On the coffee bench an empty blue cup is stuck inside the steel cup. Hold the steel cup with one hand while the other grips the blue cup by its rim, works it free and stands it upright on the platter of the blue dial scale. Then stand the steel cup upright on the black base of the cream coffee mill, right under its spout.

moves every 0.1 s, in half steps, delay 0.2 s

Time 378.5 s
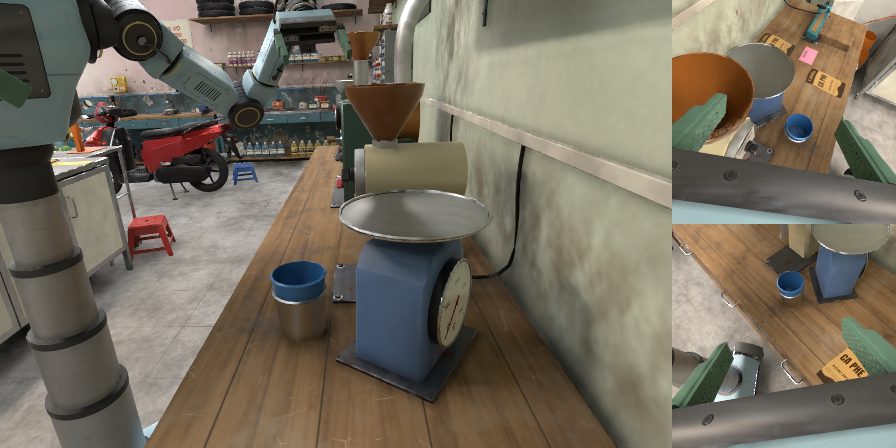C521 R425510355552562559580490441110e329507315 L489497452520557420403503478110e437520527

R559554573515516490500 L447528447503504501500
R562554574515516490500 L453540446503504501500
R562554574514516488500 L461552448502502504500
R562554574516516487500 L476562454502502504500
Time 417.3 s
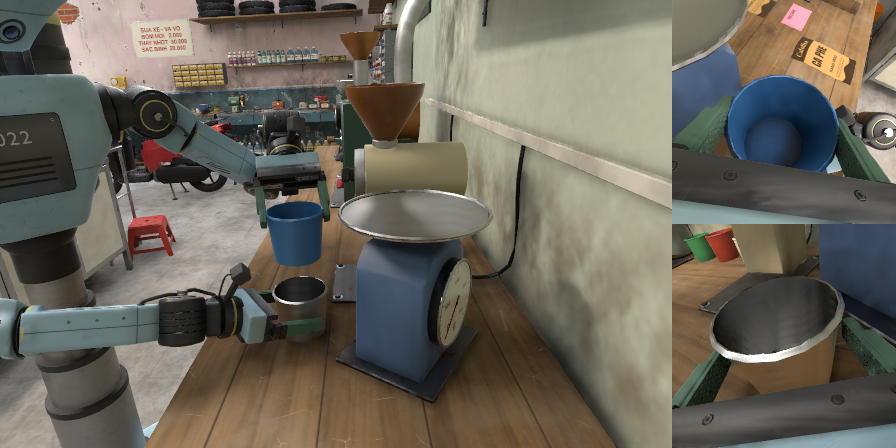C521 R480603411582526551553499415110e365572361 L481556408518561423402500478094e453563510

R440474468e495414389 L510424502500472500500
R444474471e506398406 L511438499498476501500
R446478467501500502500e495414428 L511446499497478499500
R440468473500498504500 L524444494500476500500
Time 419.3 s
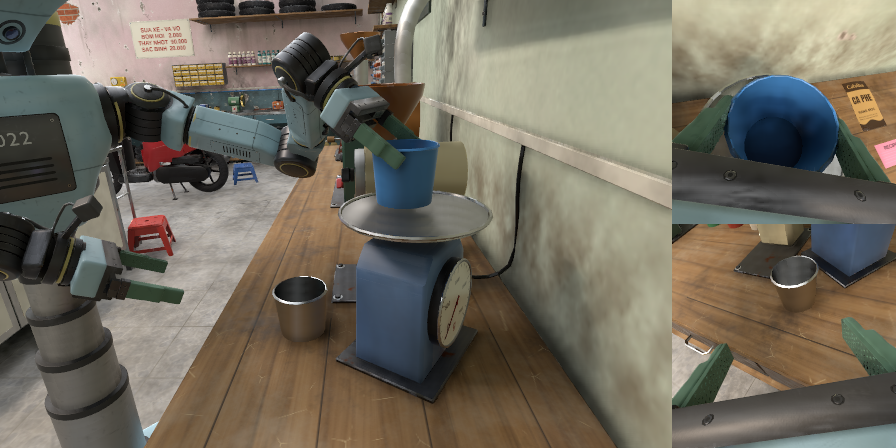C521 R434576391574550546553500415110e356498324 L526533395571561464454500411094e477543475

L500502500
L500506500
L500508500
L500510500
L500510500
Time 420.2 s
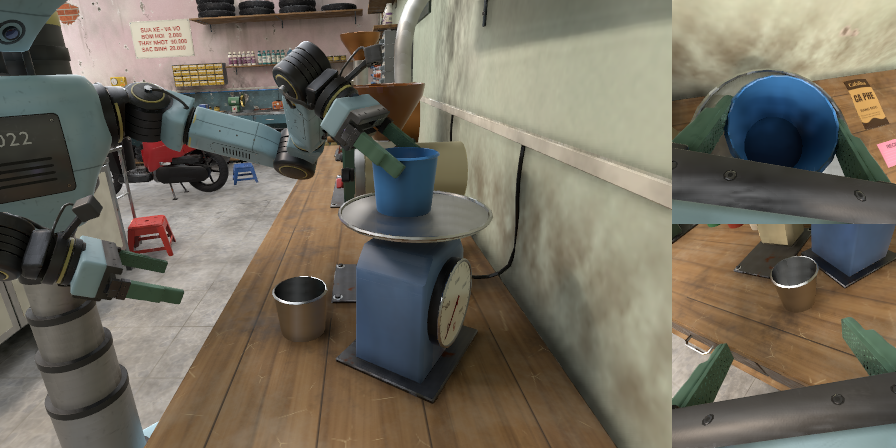C521 R434576391573550546553500415110e356498324 L527537395571561464454500411094e476544477

L500512500
L500498500
hold
hold
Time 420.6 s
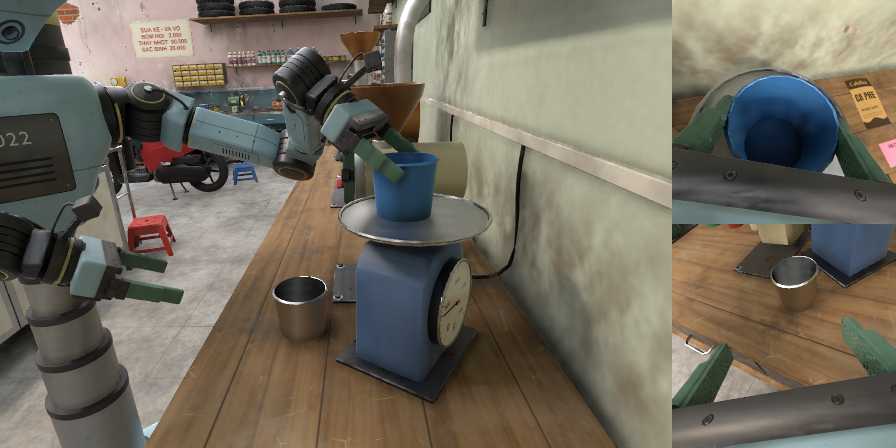C521 R434576391574550546553500415110e356498324 L526538395571561464454500411094e476545477

hold
hold
hold
L500500500500500500516
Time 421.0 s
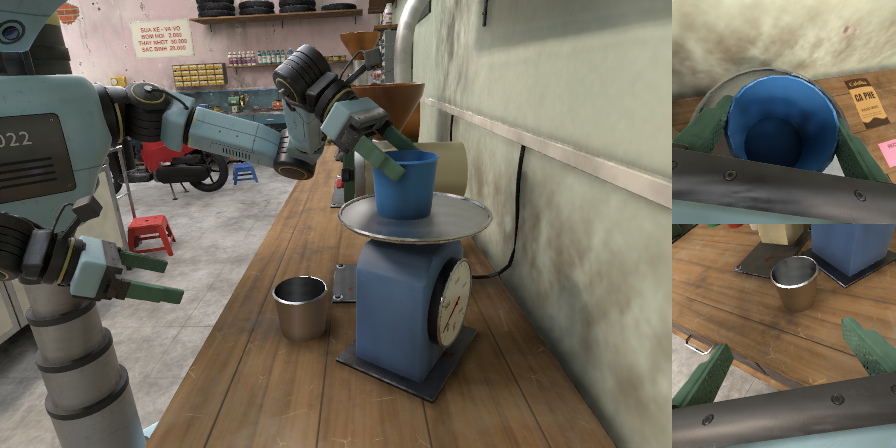C521 R434576391574550546553500415110e356498324 L526537395571561464454500411094e476545477

hold
hold
hold
L498498501
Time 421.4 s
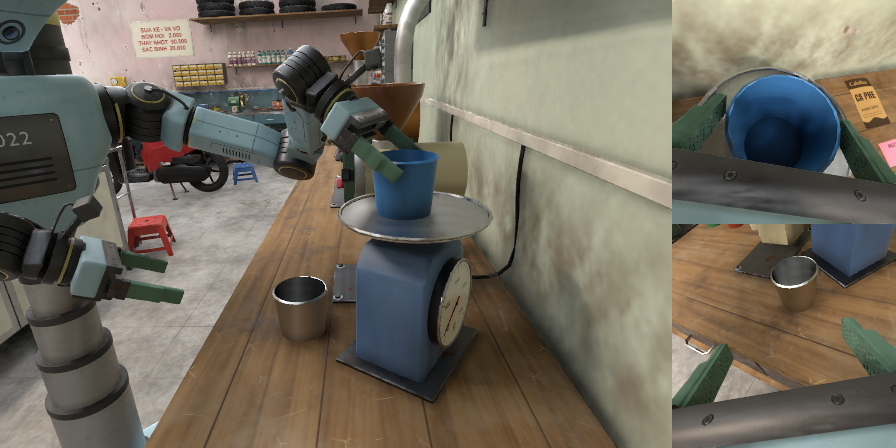C521 R434576391574550546553500415110e356498324 L526537395571561464454500411110e476545477

L488486507
L474472514
L459456522
L448448526e508470514
L440452528500506500500e507462530
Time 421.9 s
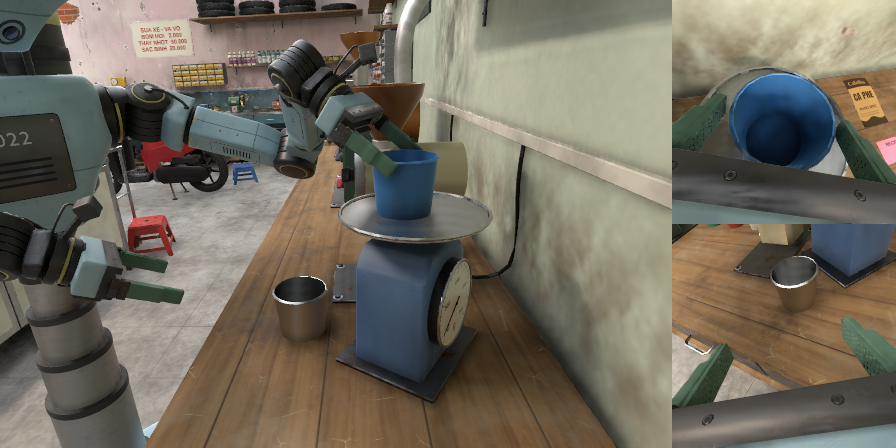C521 R434576391573550546553500415110e356498324 L523533397571561464454500411110e477543478

L435462528500514500500e502470538
L440478523500524500500
L448492517500534500500
L452500512500538500500
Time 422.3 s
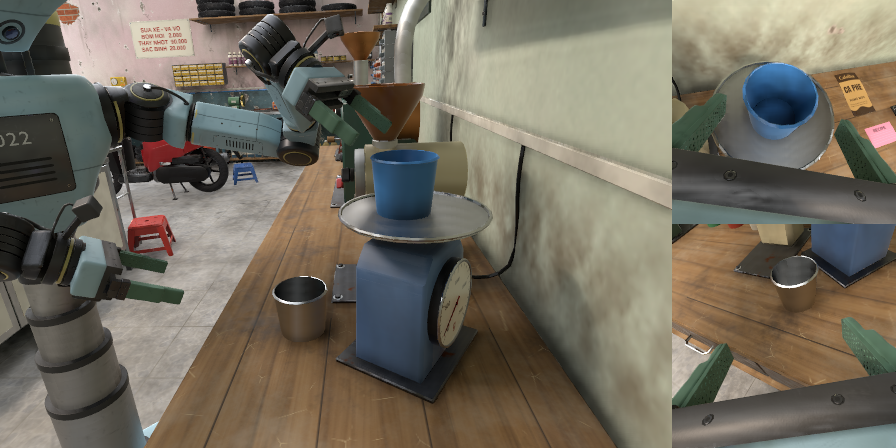C521 R434576391573549546553500415110e356498324 L510524403569560459448500414110e477537486

L452504512500538500500
L450506513500538500500e478494564
L451506515500540500500e473496564
L451508515500540500500e470496563
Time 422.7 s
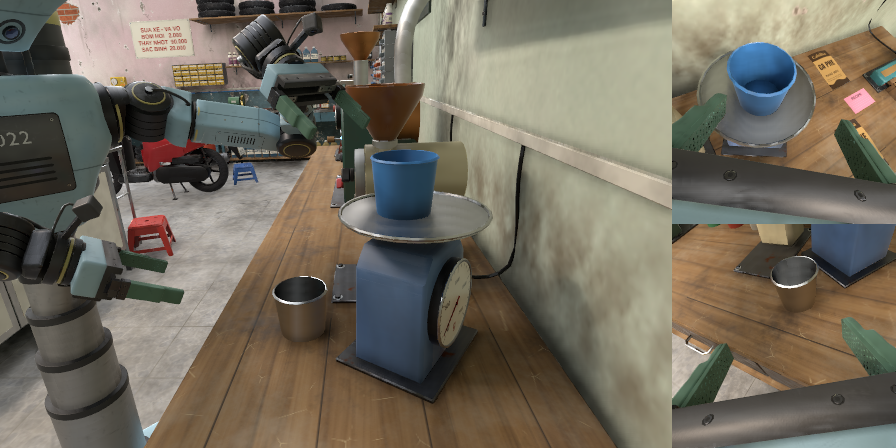C521 R434576391574549546553500415110e356498324 L499524406555560442427500432110e473535500

L451512515500538500500e472514545
L454518516500538500500
L459528517498536501500
L462550522497526499500
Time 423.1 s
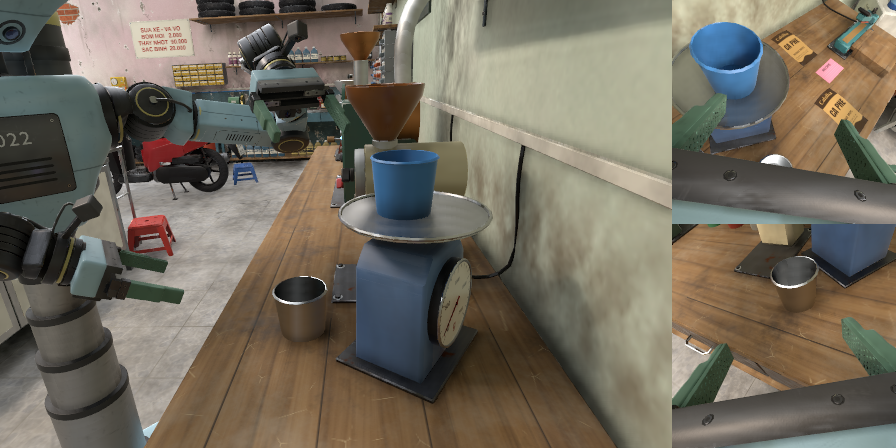C521 R434575391574549546553500415110e356498324 L488526409536559428410500456110e467539509

L463570529497516499500e439604510
L474588532497510499500e417608519
L486600530495506498500e400602517
L494606526495506498500
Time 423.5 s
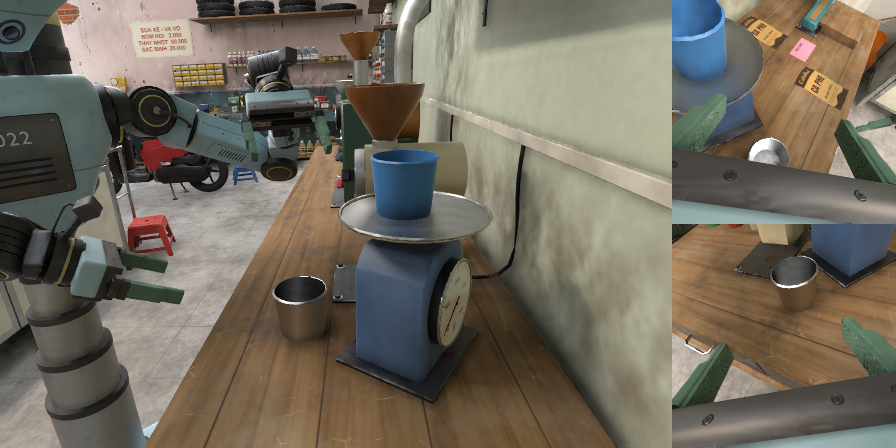C521 R434576391573550546553500415110e356498324 L480538415523557421404500473110e454561511

L495604525496506500500
L495604525497506499500
L495606525496506497500
L495604525495504498500
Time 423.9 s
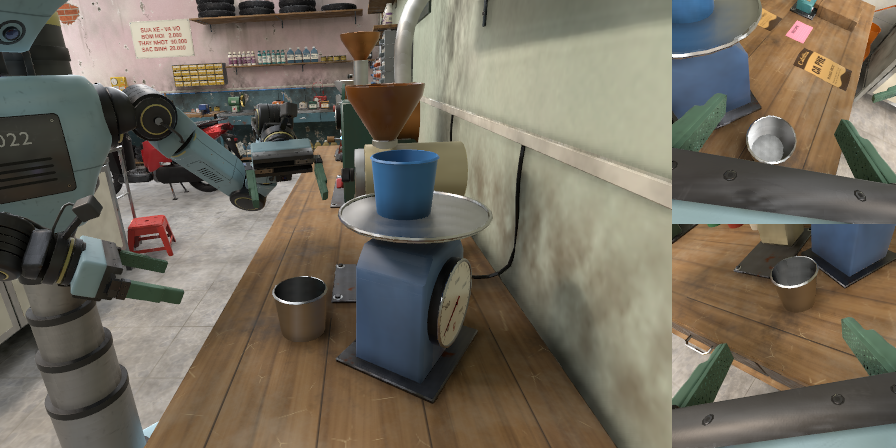C521 R434576391573550546553500415110e356498324 L478560420519554418403499477110e431577514

L494596523496504500500
L496578518497504499500
L499556514499504498500
L499530507
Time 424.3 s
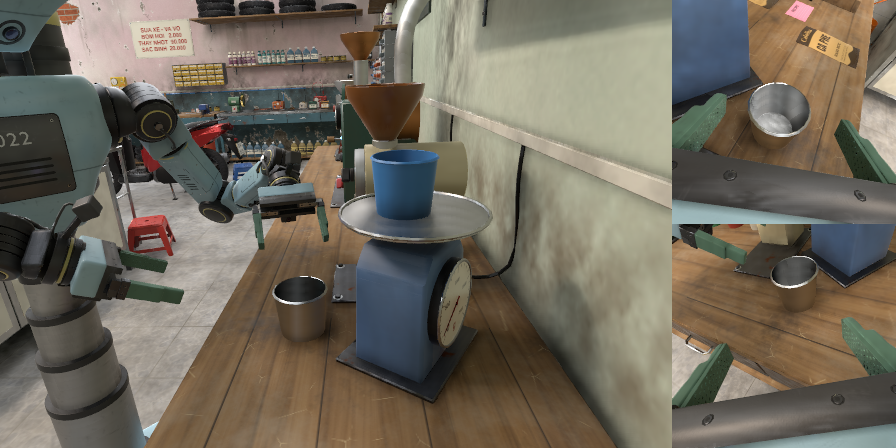C521 R434576391574550546553500415110e356498324 L477582426516550415402500481110e413582516

hold
hold
hold
L502514487
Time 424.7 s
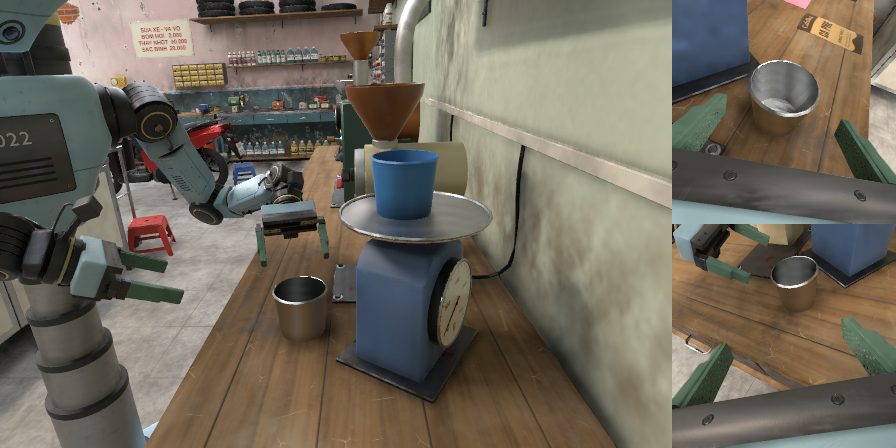C521 R434576391574550546553500415110e356498324 L477587427516550415402500482110e411583516

L505530475
L507544462
L509550452
L508548448
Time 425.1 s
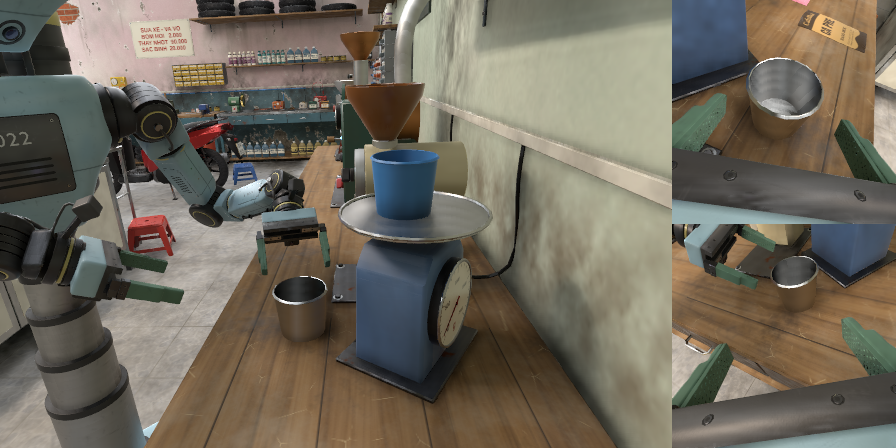C521 R434576391574550546553500415110e356498324 L478593422515550415402500482110e412585513

L508542451
L508530460
L506520469
L505516475
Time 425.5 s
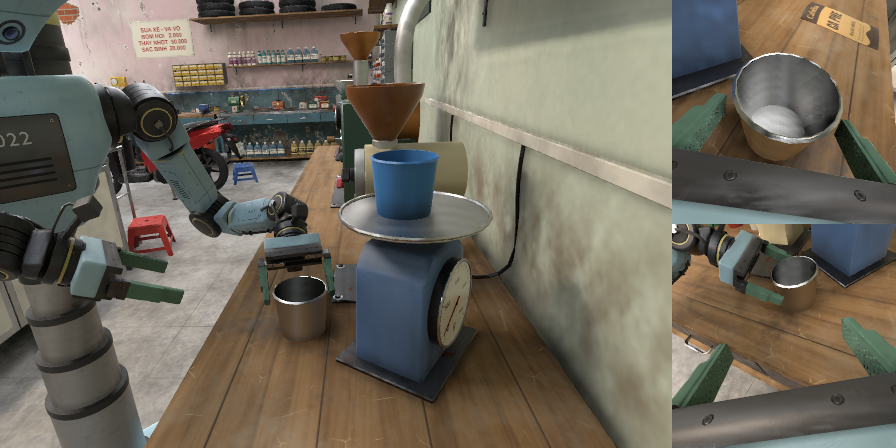C521 R434576391574550546553500415110e356498324 L479602411515550415402500483110e414589505

L504514478
L504508486
hold
L500500500
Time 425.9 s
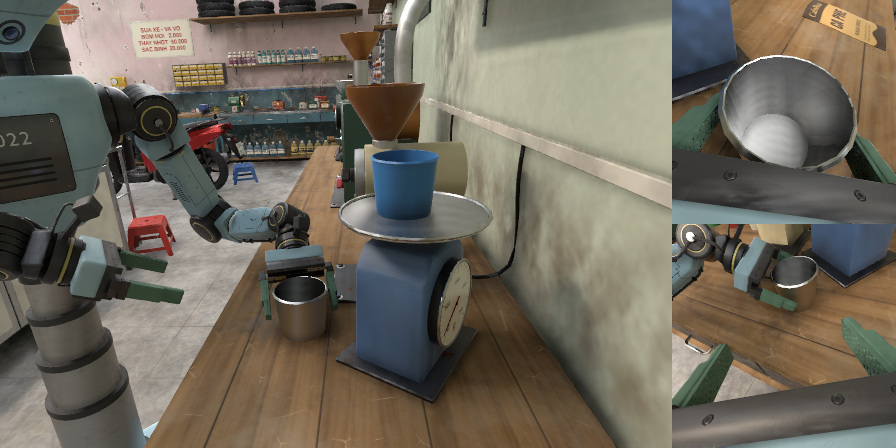C521 R434576391574550546553500415110e356498324 L480605407515550415402500482110e416590501

hold
L500500500498500501460
L500500500498500501460
L500500500500500500460
L500500500500500500469
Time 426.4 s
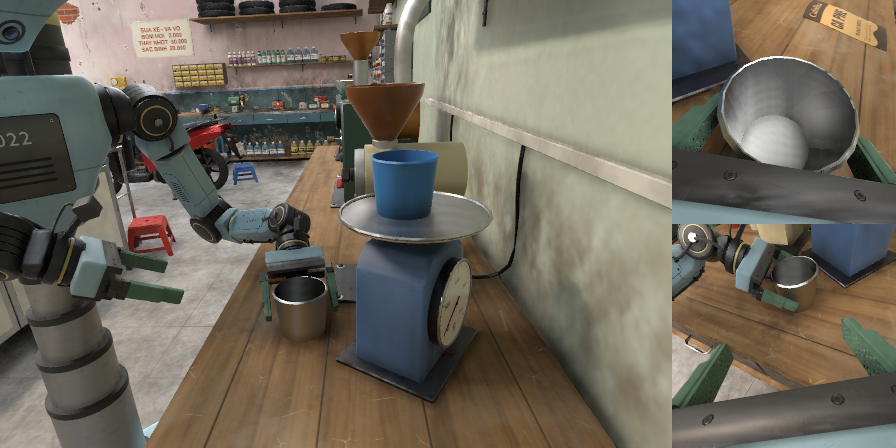C521 R434576391574550546553500415110e356498324 L480605407515550414402500482098e416590501

hold
hold
L500496500
L500478504e502500499
L503460510500498500500
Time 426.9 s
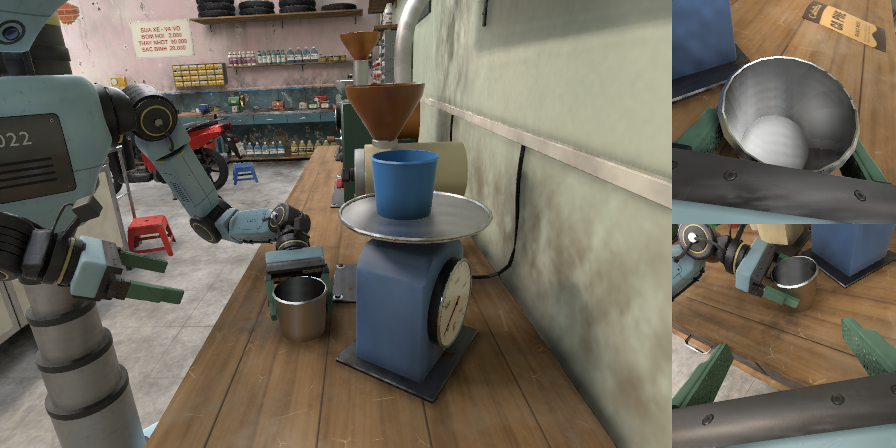C521 R434576391574550546553500415110e356498324 L480605407515550414402500482090e416590501

L512458527500486500500
L520468546500476500500
L524482558500468500500
L528492562500464500500
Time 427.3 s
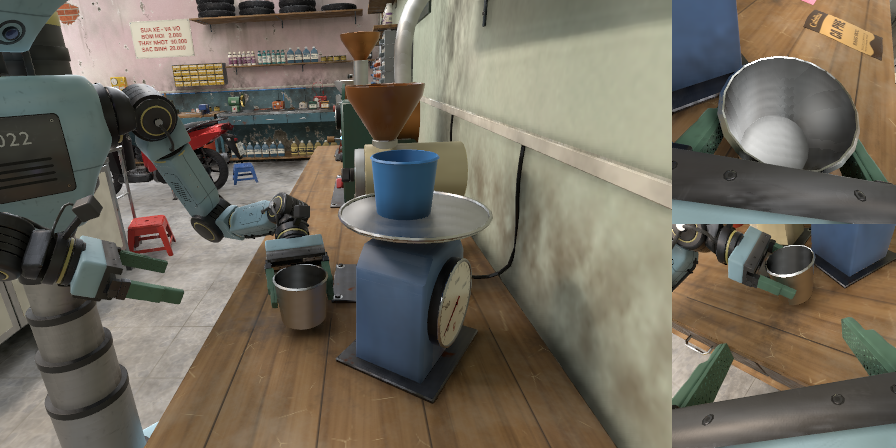C521 R434576391573550546553500415110e356498324 L482598411521550416403500476090e414589504

L529498564500462500500
L529500564500464500500
L533500562500464500500
L537500562499462498500
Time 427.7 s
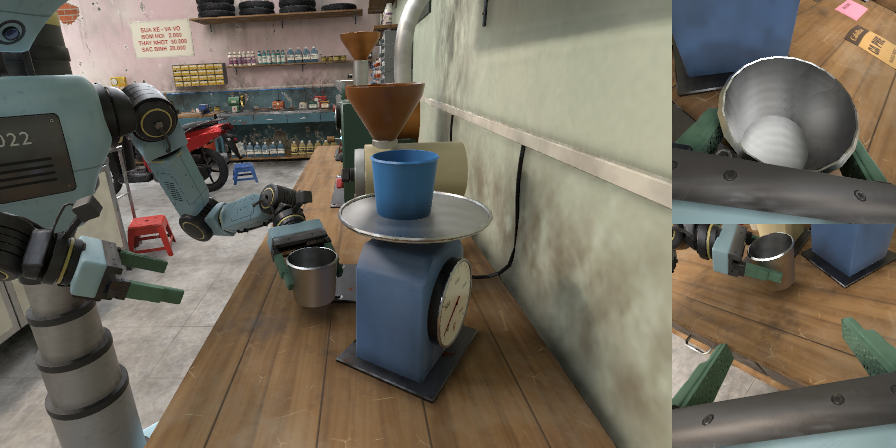C521 R434576391573550546553500415110e356498324 L488596425542550424413499451090e404590505

L543502559499462498500
L547504554500462500500
L551506550500462500500
L553508544500464500500
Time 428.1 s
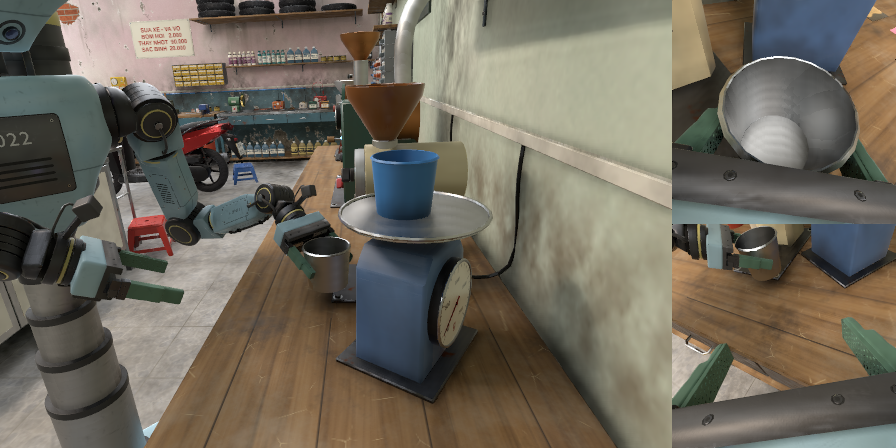C521 R434576391574550546553500415110e356498324 L496596438562550439430500429090e398593499

L549508537500468500500
L545508528500472500500
L536506521500478500500
L529504516500482500500
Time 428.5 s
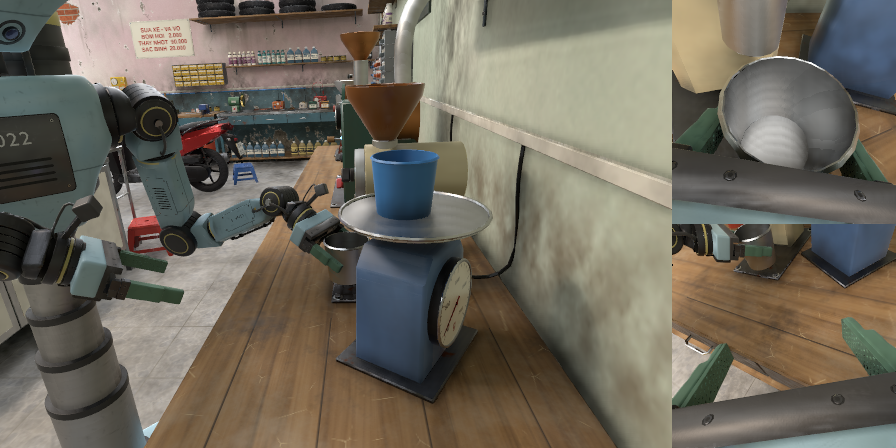C521 R434576391574550546553500415110e356498324 L507598447575550456450499414090e399596489

L526504515500484500500
L523504513500486500500
L513502507500492500500
hold
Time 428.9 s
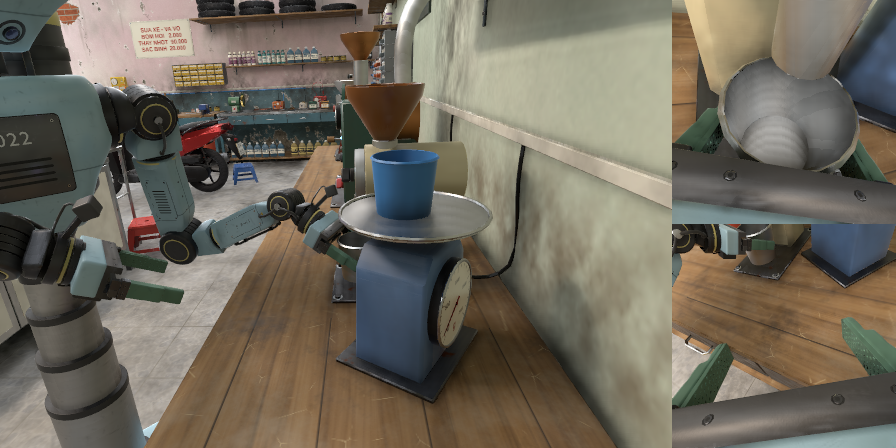C521 R434576391574550546553500415110e356498324 L514599450580550466462499408090e401597483

hold
hold
L498502496
L497506495
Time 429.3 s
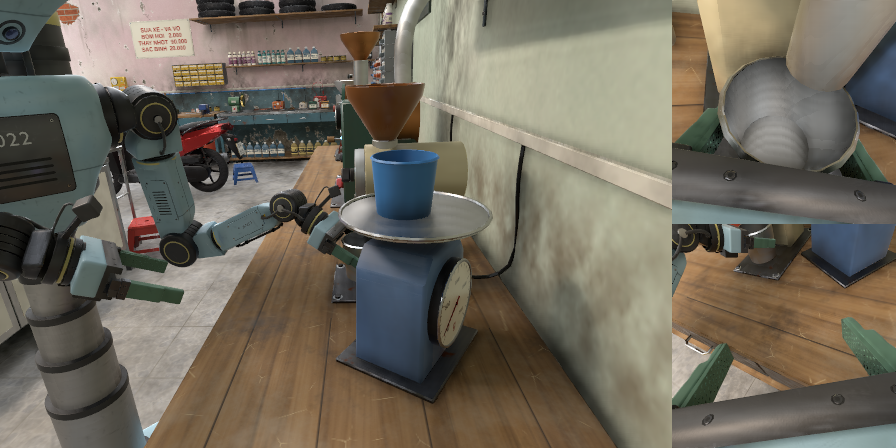C521 R434576391574550546553500415110e356498324 L515600451581550468464499407090e402597482

L498510496
L500512500
L500512500
L500510500
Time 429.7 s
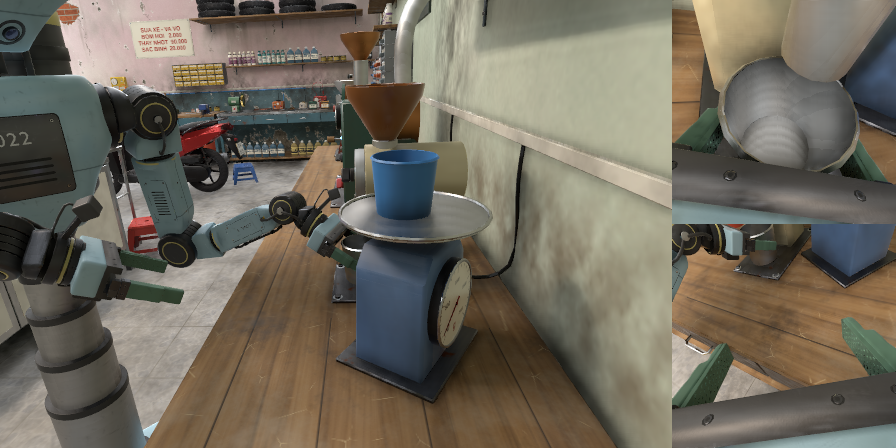C521 R434576391574550546553500415110e356498324 L514602450581550468464499407090e401598482

L500510500
L500510500
L500500500
hold
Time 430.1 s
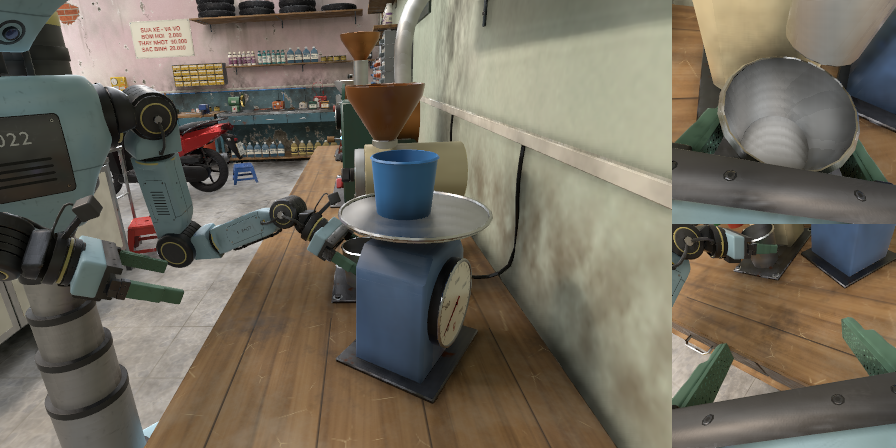C521 R434576391574549546553500415110e356498324 L514603450581549468464500407090e400598482

hold
hold
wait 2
L500500500500500500515
hold
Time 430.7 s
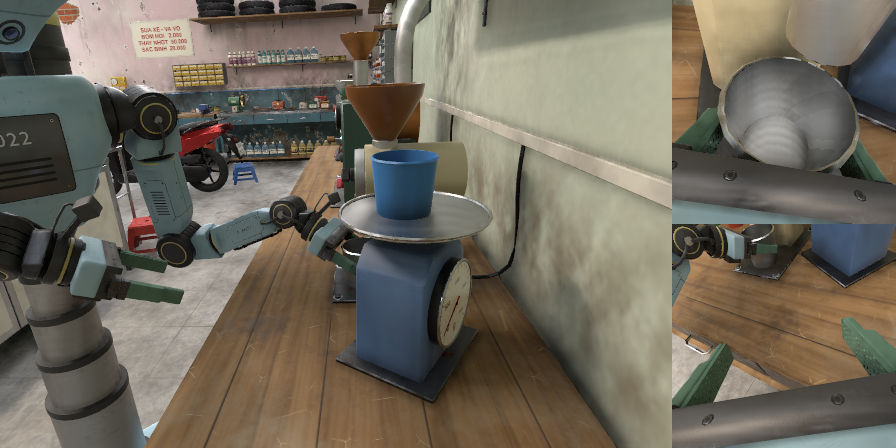C521 R434576391574550546553500415110e356498324 L514603450581550468464499407090e400598482

hold
hold
L498500501
L488496504
L473490510501502502505
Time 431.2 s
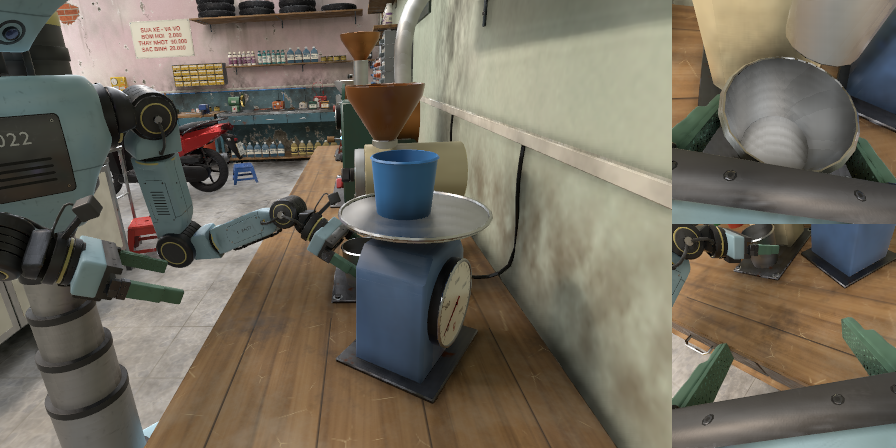C521 R434576391574550546553500415110e356498324 L514603450581550468464499407105e400598482

L460486514502504504500
L450482517502506504500
L441476520504512503500
L429470524504520503500
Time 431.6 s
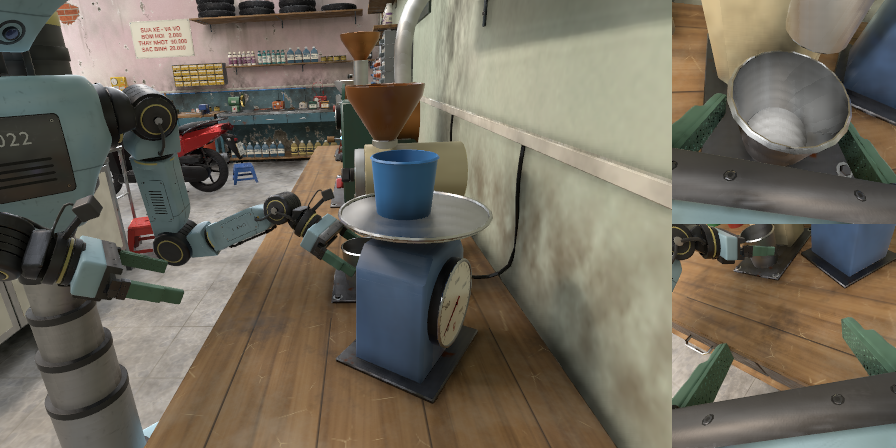C521 R434576391573550546553500415110e356498324 L508601452579551467462500408110e394596486

L426466528503526505500
L428464527503530505500
L433464527505532504500
L434464526503532505500
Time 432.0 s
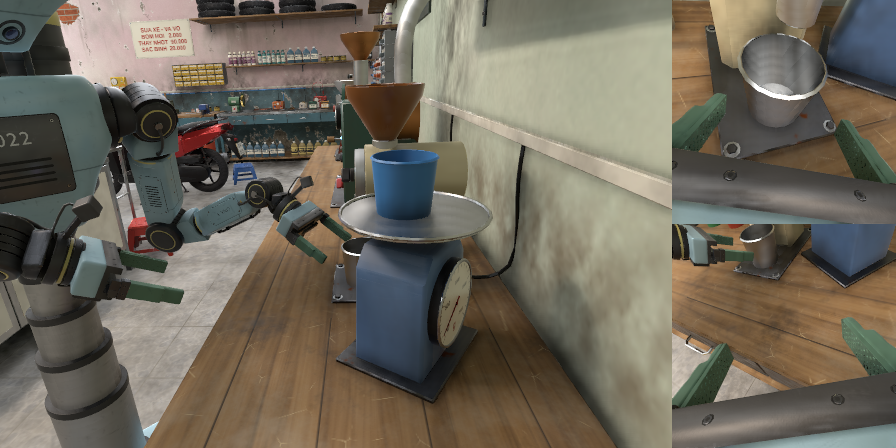C521 R434576391574549546553500415110e356498324 L493594458572554457448500414110e385589504

L447470519502526504500
L462478514501518502500
L480488506501510502500
hold
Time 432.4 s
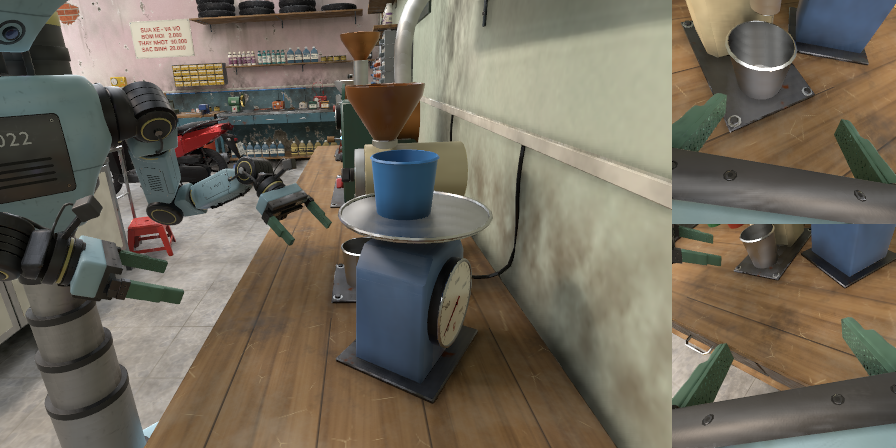C521 R434576391574549546553500415110e356498324 L480587463561557445432501427110e380579518

L500500500
hold
hold
hold
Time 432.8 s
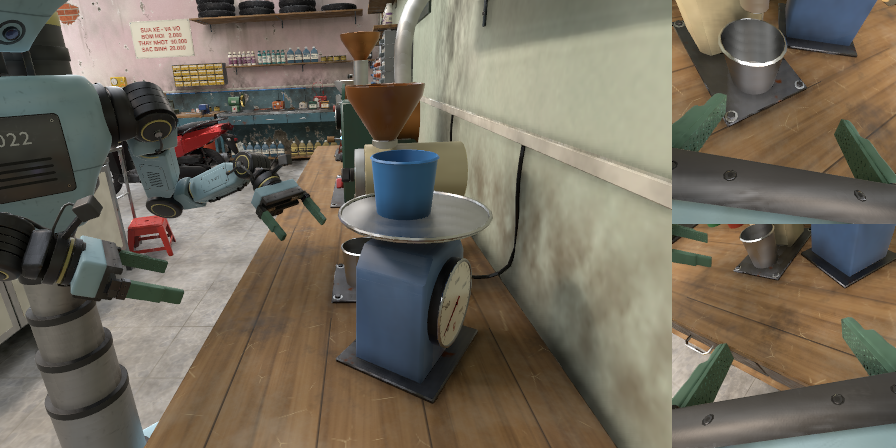C521 R434576391574550546553500415110e356498324 L479586464558558443430500429110e380578519

hold
hold
hold
hold
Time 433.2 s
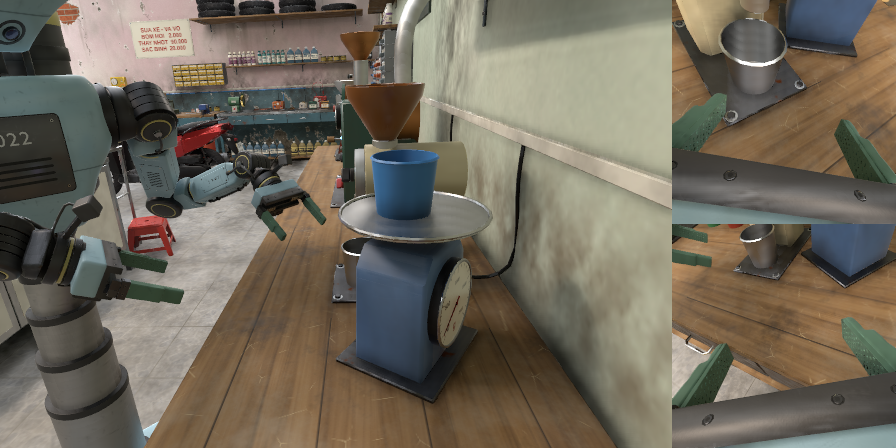C521 R434576391574550546553500415110e356498324 L479586464558558443430500428110e380578519

hold
hold
hold
hold
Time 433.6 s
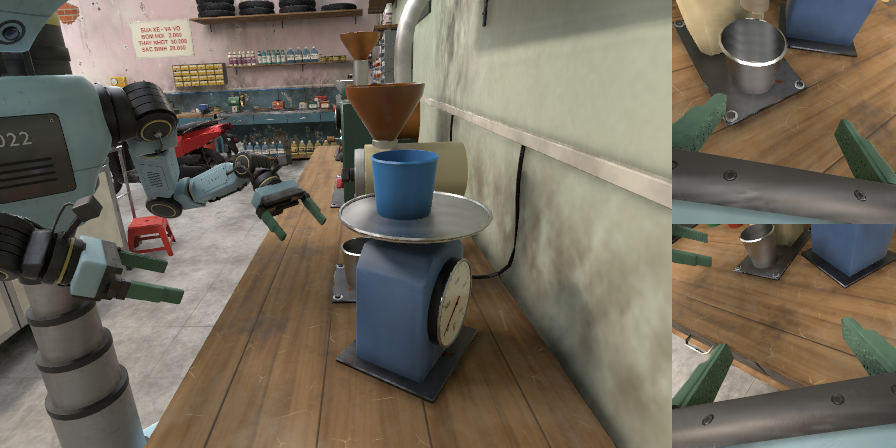C521 R434576391574550546553500415110e356498324 L479586464558558443430500428110e380578519

done
